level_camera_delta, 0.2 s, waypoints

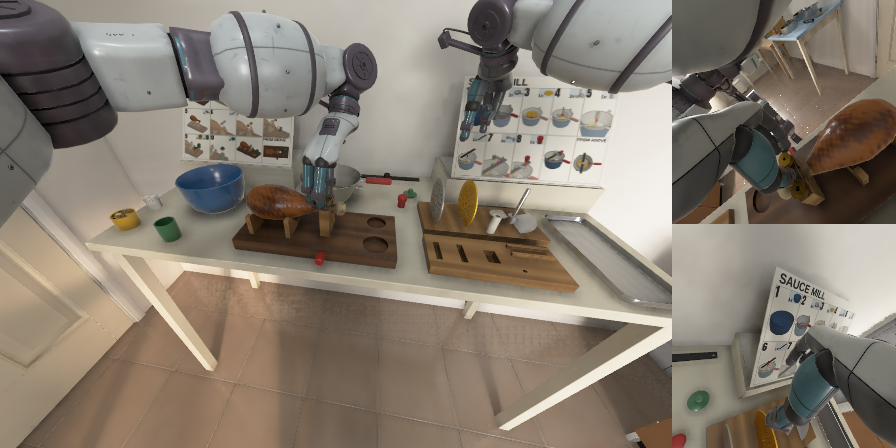R 368 152 624, 1 100 -1, 77 0 64, 59, tips 21 4 153, 21 112 155, 9 54 93. L -27 250 443, 0 100 0, 32 0 95, 33, tips 21 -31 153, 34 -84 154, 9 -85 155. Base. Head 0 36. Camera 394, 0 59 80, 100 0 0

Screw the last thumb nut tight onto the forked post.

R500500500500500500499t500500500i500500500m500500499 L498491501500452500501t500501500i500500500m500500500 B500500500 E500500
